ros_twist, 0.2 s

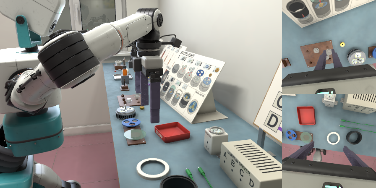R 379 -326 971, 0 0 -100, -20 -98 0, 128. L 548 205 862, 0 0 -100, -26 -97 0, 23. Base. Camera 103 -953 1243, 35 88 -31, 93 -38 -2

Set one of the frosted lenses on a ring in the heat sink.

right_twist: {linear: {x: 0.000, y: 0.000, z: 0.000}, angular: {x: 0.00, y: 0.00, z: 0.00}}
right_gripper: {position: 0.128}
left_twist: {linear: {x: -0.117, y: -0.151, z: 0.114}, angular: {x: 0.00, y: 0.00, z: 0.00}}
left_gripper: {position: 0.018}
cmd_vel: {linear: {x: 0.000, y: 0.000}, angular: {z: 0.00}}
